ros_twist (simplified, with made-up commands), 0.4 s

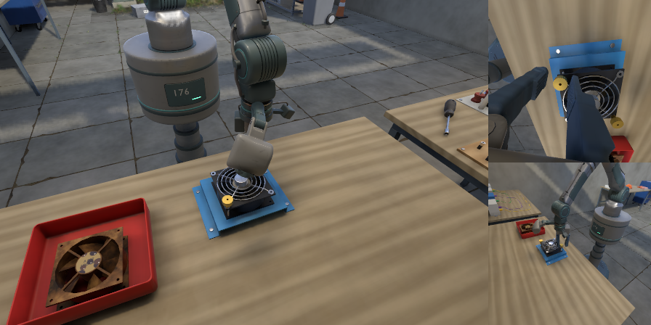R 620 57 81, -1 0 -100, 91 -41 -1, 38. Camera 1027 -149 503, -67 30 -68, 40 92 1

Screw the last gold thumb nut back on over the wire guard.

twist: {linear: {x: -0.002, y: 0.031, z: 0.000}, angular: {x: 0.01, y: 0.00, z: 2.11}}
gripper: {position: 0.038}
